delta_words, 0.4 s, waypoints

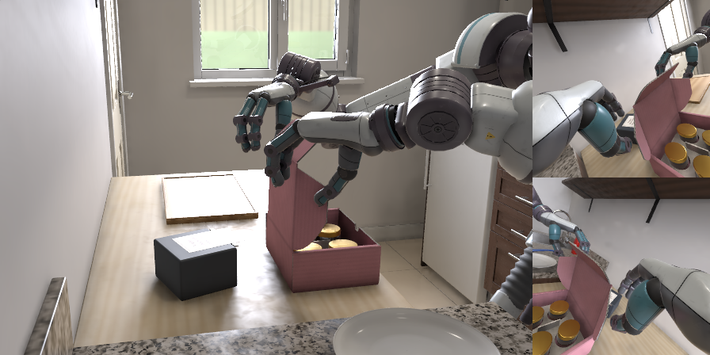R -5 236 1116, -13 87 -47, -61 -44 -66, 50, tips 22 22 153, 30 93 155, 6 93 154. L 58 235 838, -34 87 36, 84 45 -29, 50, tips 22 -23 153, 29 -93 155, 6 -93 155. Base. Camera 445, 0 26 97, 100 0 0

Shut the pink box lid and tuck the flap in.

R right 1 down 10 near 10 tipnear 1 cw 2 tipright 1 open 1t500500500i500500500m500500500 L left 4 down 10 away 11 tipaway 2 ccw 1 tipright 1t500500500i500500500m500500500 B500500500
